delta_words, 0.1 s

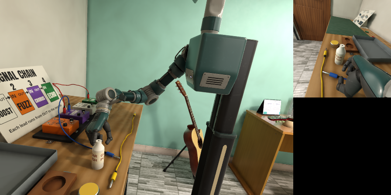R -123 368 555, 37 91 -19, -47 0 -88, 8, tips 18 31 107, 18 63 108, 6 44 74, -9 40 66, -21 39 59. Base. Camera 399, 3 26 97, 99 -12 0

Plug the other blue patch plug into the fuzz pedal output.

R right 5 down 2 near 2 ccw 1 close 1t500500500i500499500m500500500r500500500l500500500 B500500500
